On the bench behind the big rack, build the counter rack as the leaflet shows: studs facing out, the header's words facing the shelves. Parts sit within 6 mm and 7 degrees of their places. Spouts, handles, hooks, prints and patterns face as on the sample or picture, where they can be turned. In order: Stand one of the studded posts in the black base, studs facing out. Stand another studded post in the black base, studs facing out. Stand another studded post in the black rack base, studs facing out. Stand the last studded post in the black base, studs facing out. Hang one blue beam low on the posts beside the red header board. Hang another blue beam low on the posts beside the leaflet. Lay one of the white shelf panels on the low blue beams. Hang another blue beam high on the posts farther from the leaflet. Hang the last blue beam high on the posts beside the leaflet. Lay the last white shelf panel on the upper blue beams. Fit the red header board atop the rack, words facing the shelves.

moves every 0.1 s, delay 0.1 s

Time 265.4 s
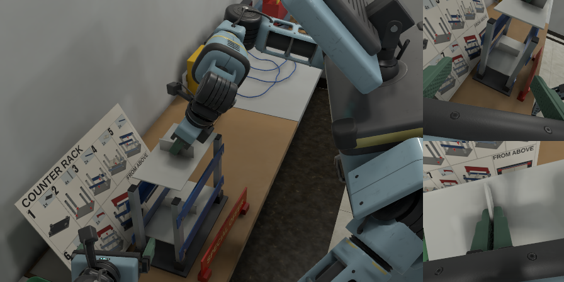C538 R477680466455587519538500592004e519630531 L454683400506541591600501493110e521692348

R500501500
R501503500
R501506500
R501507500
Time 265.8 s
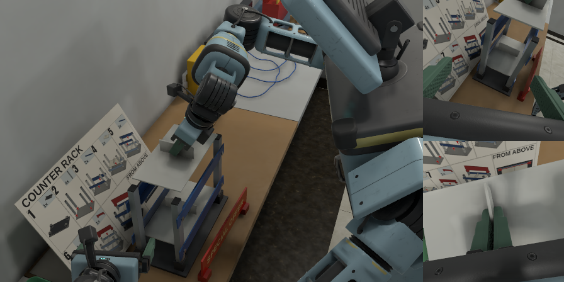C538 R477681466455587519538500592004e519631531 L454683400506541591600501493110e521692348

R500509500
R500510500
R501511500
R501512500
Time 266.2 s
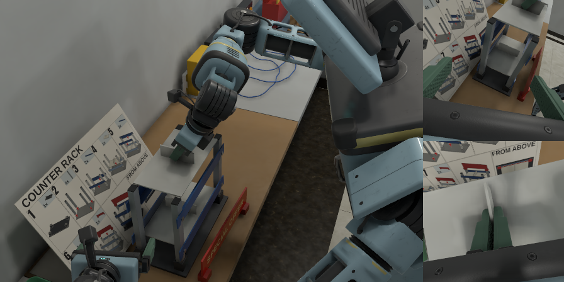C538 R477685467455587519538500592004e518633531 L454683400506541591600501493110e521692348

R500513500
R500513500
R500513500
R500513500
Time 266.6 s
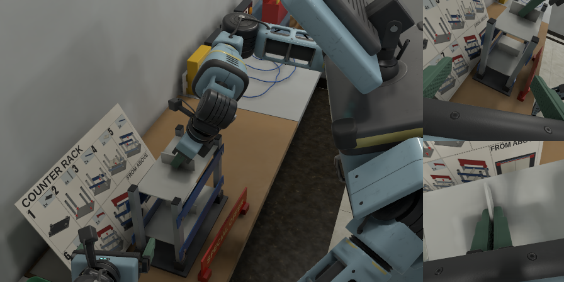C538 R478691467455587519538500592004e518636531 L454683400506541591600501493110e521692348

R500513500
R501513500
R500513500
R500513499
